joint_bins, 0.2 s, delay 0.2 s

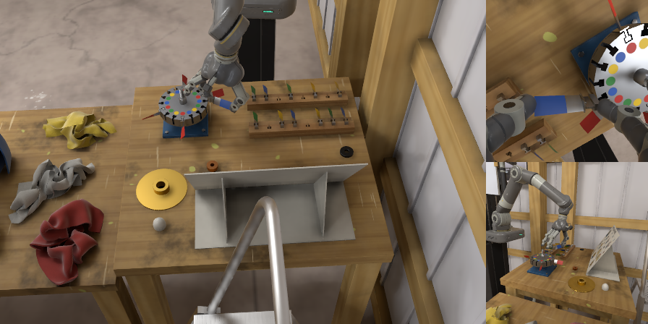R joints 0 30 2 93 -32 76 101, 609 -24 140, -11 -15 -98, -42 -89 18, 68, tips 0 -47 176, 30 95 176, 0 44 178, -30 95 176. Torso joints 750. Base. Camera 1717 162 1217, -63 -7 -77, -8 100 -3

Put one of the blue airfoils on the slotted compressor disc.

134 141 121 109 134 139 154 89 128 128 128 128 128 128 128 128 128 128 128 128 128 128 128 128
